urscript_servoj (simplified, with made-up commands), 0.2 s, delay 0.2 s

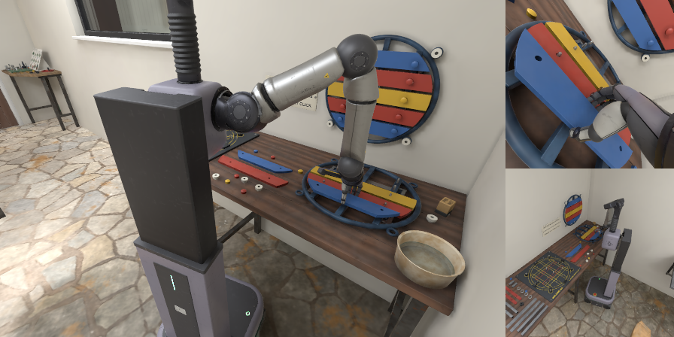R joints 161 52 -61 121 -60 31 3, 264 -453 59, -1 0 -100, 96 -27 -1, 53, tips 13 6 104, 18 71 105, 4 72 105, -11 73 102. Torso joints 833. Base. Camera -509 -429 594, 79 35 -51, 40 -92 0
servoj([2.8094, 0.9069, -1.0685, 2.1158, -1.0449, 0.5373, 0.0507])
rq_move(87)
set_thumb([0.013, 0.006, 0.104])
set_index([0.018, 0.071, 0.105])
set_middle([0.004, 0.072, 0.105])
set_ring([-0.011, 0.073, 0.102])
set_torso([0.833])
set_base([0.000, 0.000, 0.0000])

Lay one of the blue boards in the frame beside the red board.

servoj([2.7158, 0.9331, -1.0128, 2.0872, -1.0200, 0.5789, 0.0473])
rq_move(135)
set_thumb([0.015, 0.025, 0.102])
set_index([0.018, 0.060, 0.104])
set_middle([0.004, 0.068, 0.105])
set_ring([-0.010, 0.071, 0.102])
set_base([0.000, 0.000, 0.0001])
